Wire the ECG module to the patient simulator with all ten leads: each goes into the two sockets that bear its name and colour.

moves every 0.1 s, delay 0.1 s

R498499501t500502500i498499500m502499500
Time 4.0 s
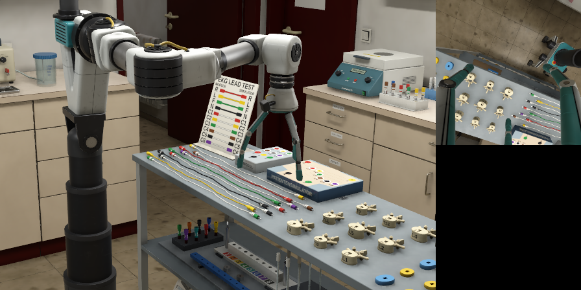C517 R542641656500600500454500589175t500404700i583548700m417548700e471571597

Rt500505500i495497501m505497501
Rt500522506i480488506m520488506
R499498500t500523505i480488505m520488505
Rt500523504i480488504m520488504
Rt500523503i480489503m520489503
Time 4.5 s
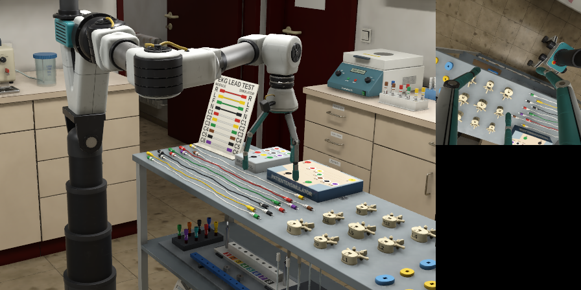C517 R542641656500600500454500589132t500427705i563536705m437536705e471571597

Rt500523501i480489501m520489501
Rt500523500i480489500m520489500
Rt500523499i480488499m520488499
Rt500523498i480489498m520489498
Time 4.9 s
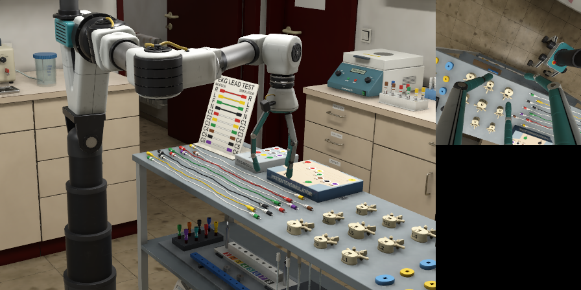C517 R542641655500600500454500589074t500458706i538522706m462522706e471571597

Rt500523496i482489497m518489497
Rt500522495i487493496m513493496
Rt500522494i491495496m509495496
Rt500521492i494497496m506497496
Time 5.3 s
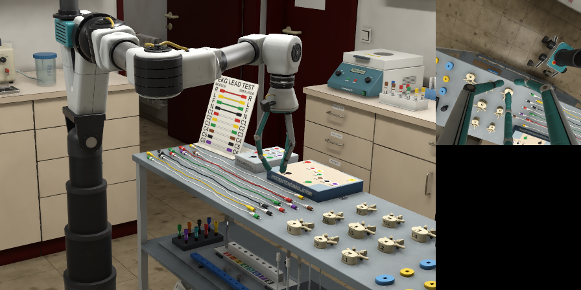C517 R542641655500600500454500589020t500489701i516509702m484509702e471571597

Rt500521491i496498498m504498498
Rt500520490
R498498501t500519489
R497497502t500518488
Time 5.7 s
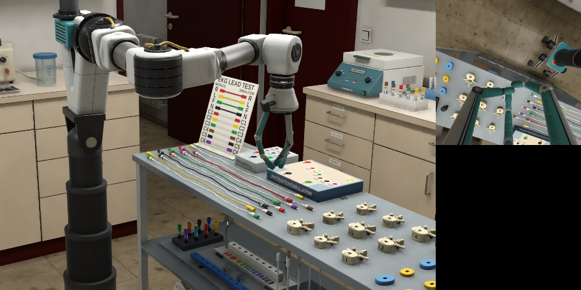C517 R542641655500600500454500589016t500517689i511507700m489507700e471571597

Rt500518487
Rt500517486
Rt500516486
Rt500513486
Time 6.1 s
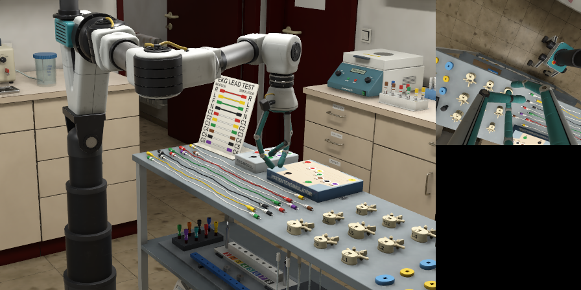C517 R542640656500600500454500589030t500538674i511507700m489507700e471571597

Rt500509488
Rt500505490 B499501501
B494507511
B486517528
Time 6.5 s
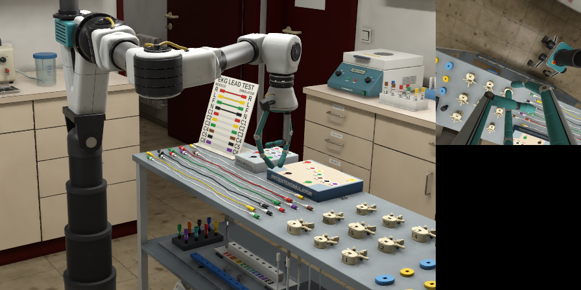C517 R542640656500600500454500589040t500553655i511507700m489507700e471571598

R496497503 B477526544
B472531553
B473531552
B479525541
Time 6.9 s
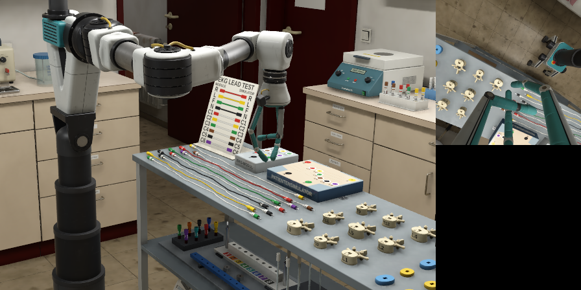C517 R535640680500600500442500582040t500553654i511507700m489507700e474571615

B488513523
hold
hold
hold
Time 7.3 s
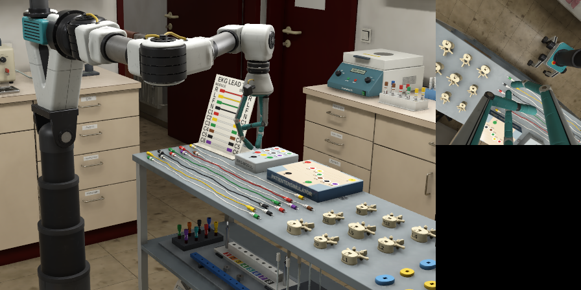C517 R531640692500600499438501578040t500553654i511507700m489507700e474571619

hold
hold
hold
hold
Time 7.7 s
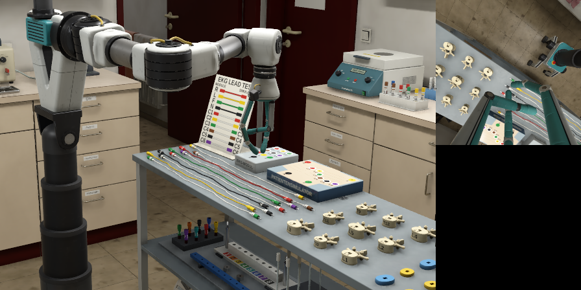C517 R533641689500600500438499578040t500553654i511507700m489507700e474571619

hold
hold
hold
hold
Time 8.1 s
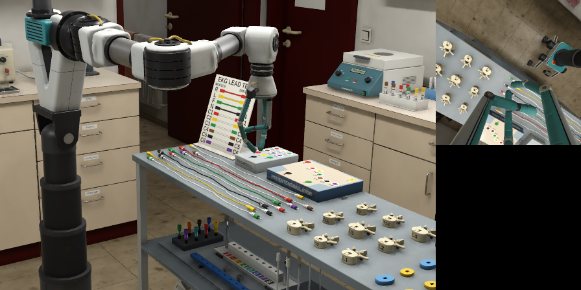C517 R532640691500600500438500578040t500553654i511507700m489507700e474571619

hold
R499498502500501500500
R501498505500504500500
R503498508500506499500
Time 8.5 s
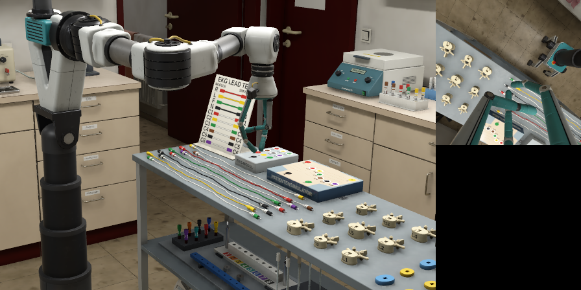C517 R532640690500600500438500578040t500553654i511507700m489507700e474571619

R504498511501509499500
R506498514501512499500
R507498518501515499500
R509498521501518500500
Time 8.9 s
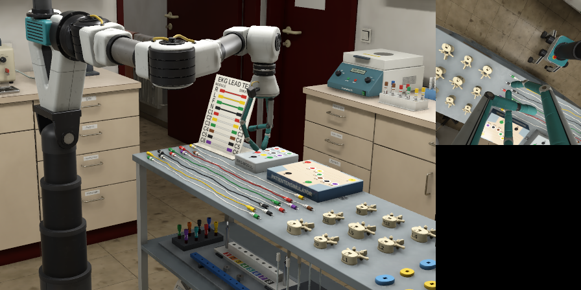C517 R534640694500600501446500584040t500553654i511507700m489507700e477570621

R510499525502520500500
R510499529502523500500
R509500533503525500500
R509501537503527501500
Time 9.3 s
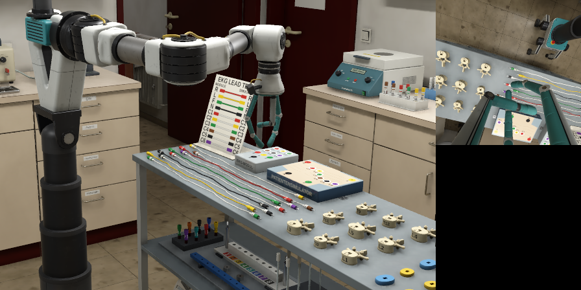C517 R538640702501600502468498595040t500553654i511507700m489507700e483569626

R509503541504529501500
R508504545505530502500
R507505549505532503500
R504506552505534504500
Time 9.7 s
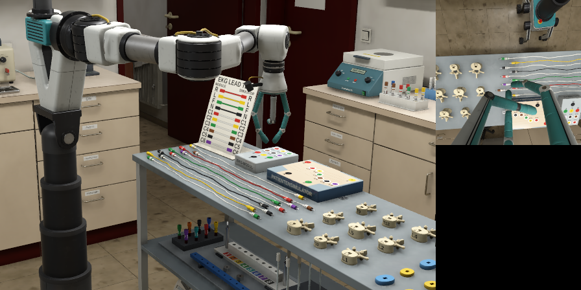C517 R542642719500600507507493600040t500553654i511507700m489507700e494568637

R502507555505536506500
R499509557506537507500
R496510559506537509500
R492511561506538510500
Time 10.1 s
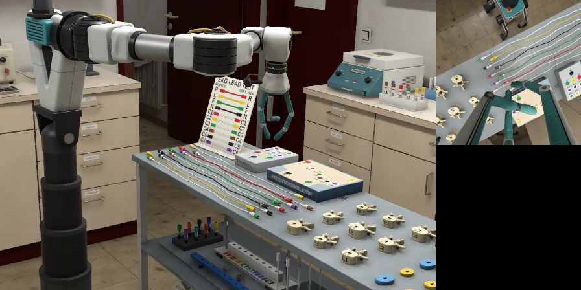C517 R543645739497599513549490586040t500553654i511507700m489507700e502568650

R489512562506538512500e516531534
R486513563505538513500e514541535
R483515562505539515500e512540536
R481515562504539516500e510530536
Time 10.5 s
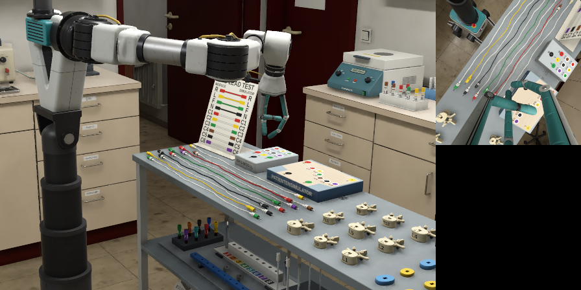C517 R539650762490597522584496555040t500553654i511507700m489507700e508579664

R478514560503538517500e508524534
R475514558502536519500e506524534
R474513556502535520500e504524532
R473513553501534520500e502525531
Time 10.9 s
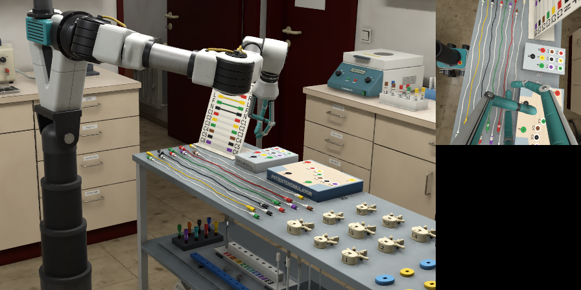C517 R531655783481593531598516512040t500553654i511507700m489507700e511587677

R473511550500532520500e500525529
R472510547499530520500e498525528
R473510543498528520500e497524526
R473509539497526519500e496522524
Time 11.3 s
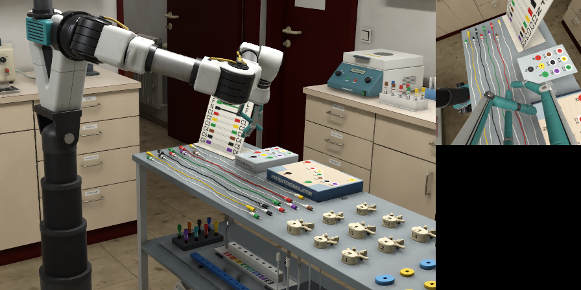C517 R521659802472588539588539474040t500553654i511507700m489507700e511596688

R475508535497524518500e495521521
R477506532497521517500e495518519
R479506528498518516500e495517516
R481504524498515514500e495514514
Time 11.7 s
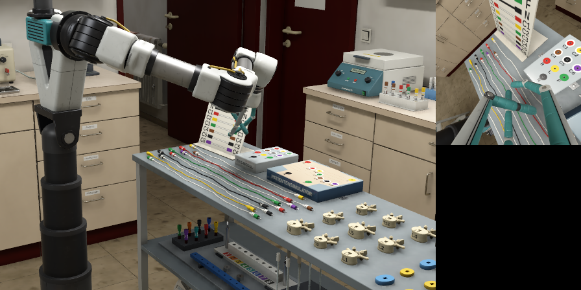C517 R513662815465582545566555450040t500553654i511507700m489507700e509603695

R484503519498513512500e495513511
R486502515498510509500
R490501511498508507500
R493500507499505504500
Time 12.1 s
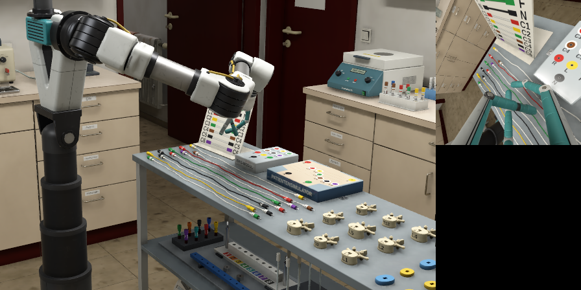C517 R507663822461578548550562440040t500553654i511507700m489507700e508606699

hold
R497499501
hold
hold
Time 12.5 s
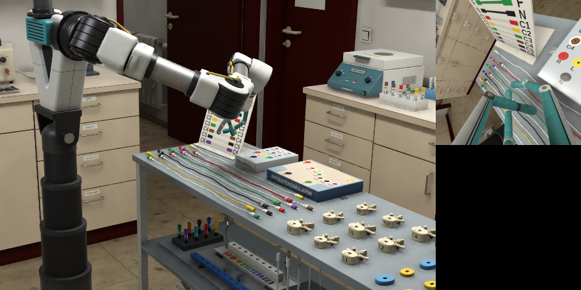C517 R506663823460577549546563438040t500553654i511507700m489507700e508607699

R504488494
R506479491
R496477506500502499500
R478487528500503499500
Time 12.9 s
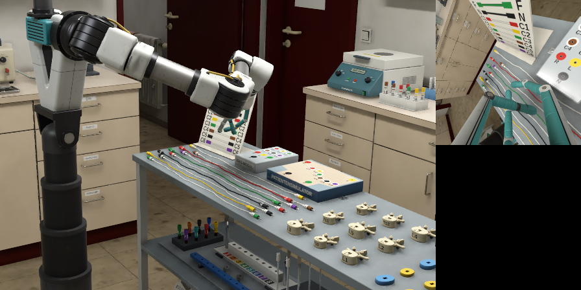C517 R508660821460578549546563437040t500553654i511507700m489507700e508605698

R466504546499504498500
R463521550
R466538545500503498500
R472548537500503499500
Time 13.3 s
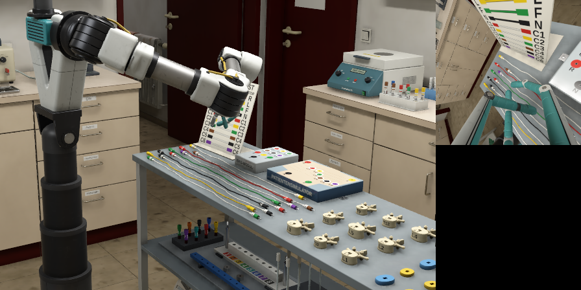C517 R498662836464579550544562435040t500553654i511507700m489507700e505609711

R479549527
R484544520e486518518
R489536514501501499500
R491527510
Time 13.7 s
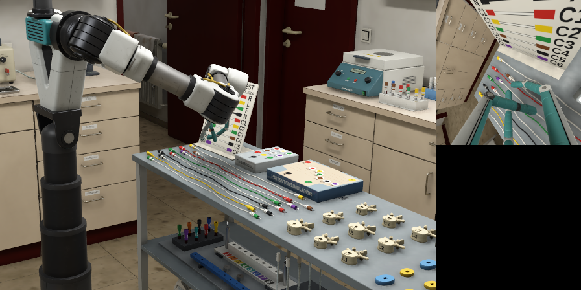C517 R490679846465579550543562434040t500553654i511507700m489507700e500617719

R494517506
R496509503
R498503501
hold
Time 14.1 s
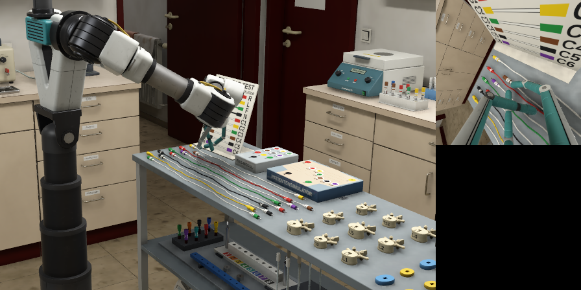C517 R489685848465579551543562434040t500553654i511507700m489507700e498619720

hold
hold
R498503503
R497507507
R495512511
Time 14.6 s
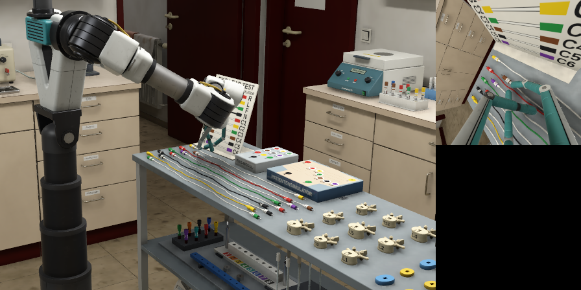C517 R489686848466579551543562434040t500553654i511507700m489507700e498619721

R495514513500500499500
R495514511
R495512508
R496510505
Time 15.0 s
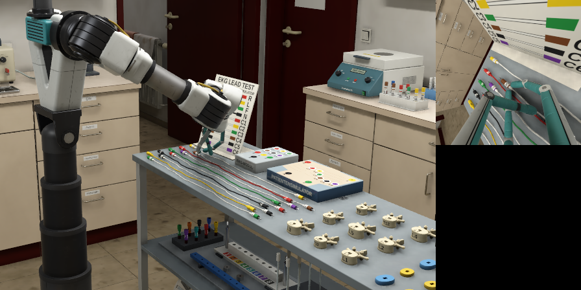C517 R488691852466579551544561434040t500553654i511507700m489507700e495621726

R496508503
R497505502
hold
Ri501501500m499501500
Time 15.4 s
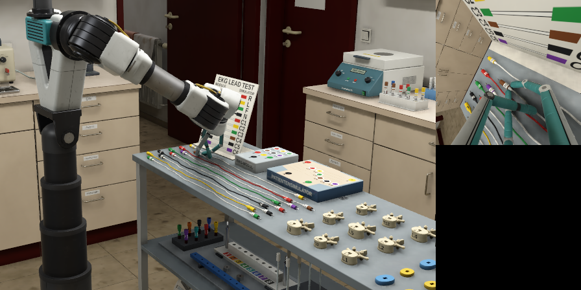C517 R487694854466579551544561434039t500553654i511506699m489506699e494622727

hold
Ri502502501m498502501
Ri503503502m498503502
R499501500i504503502m498504502
R499502500i504504502m497504502
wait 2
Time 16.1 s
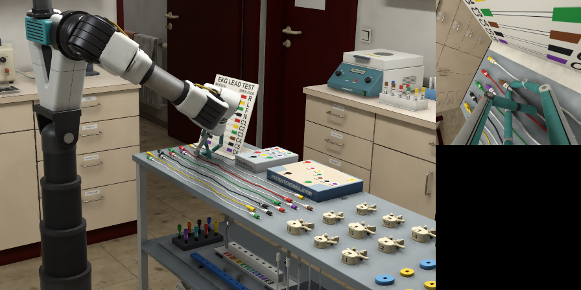C517 R487694854466579551544562435040t500553654i511506700m489506699e494622727

Ri485492494m515492494
hold
Ri489494495m511494495
Ri491500497m509500497
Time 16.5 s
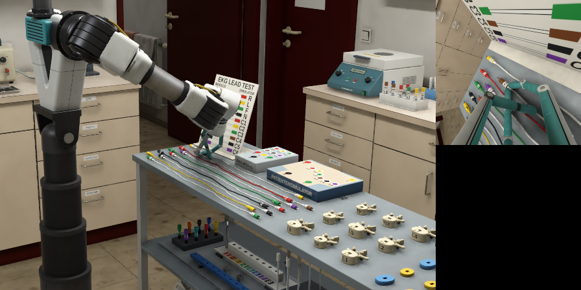C517 R487695854466579551544561434032t500553654i507501698m493501698e494622727

Ri492502498m508501498
hold
Ri492500498
hold
